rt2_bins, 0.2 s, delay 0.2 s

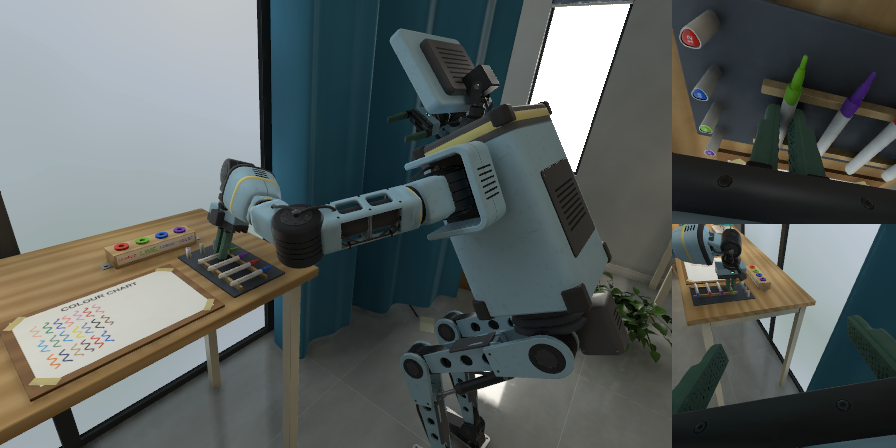R 435 -93 300, 46 86 -24, 86 -36 36, 110. L 523 545 18, 0 31 -95, -100 -3 -1, 10. Base. Camera -231 972 472, 60 -70 -40, -74 -67 6

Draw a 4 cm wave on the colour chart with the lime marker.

0 128 128 128 128 128 128 0 128 129 142 129 128 128 255 128 128 128
